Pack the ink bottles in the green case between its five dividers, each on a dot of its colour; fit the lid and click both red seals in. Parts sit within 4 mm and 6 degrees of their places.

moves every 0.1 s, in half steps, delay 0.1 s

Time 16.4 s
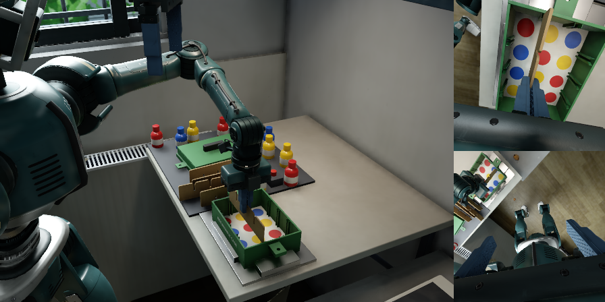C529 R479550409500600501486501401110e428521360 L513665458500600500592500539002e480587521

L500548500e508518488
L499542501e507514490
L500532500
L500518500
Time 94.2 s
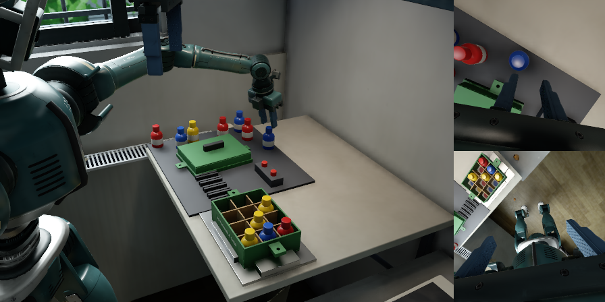C529 R479550409500600501486501401110e428521360 L538657573519597518566501425035e456589546

L504510537
L502504515501500499500
hold
hold
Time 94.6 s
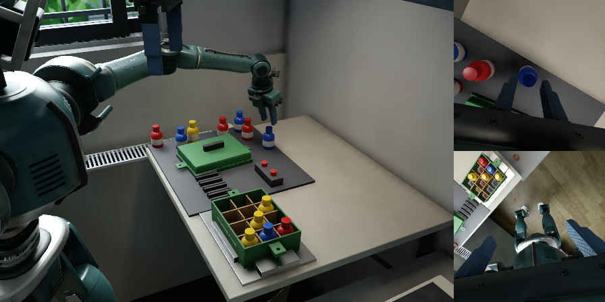C529 R479550409500600501486501401110e428521360 L539658577520596518565501424035e457590545

hold
L500512500
L501524501
L503530500
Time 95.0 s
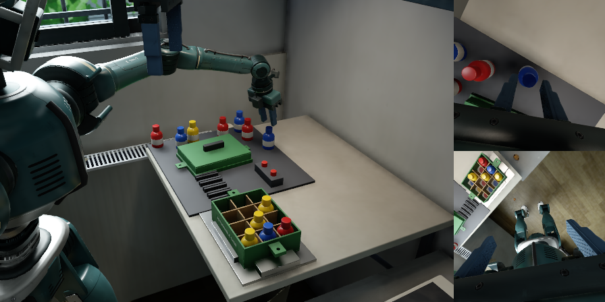C529 R479550409500600501486501401110e428521360 L539662577520596519566501425035e458591545

L501530499
L500526500
L499522501
L500512500
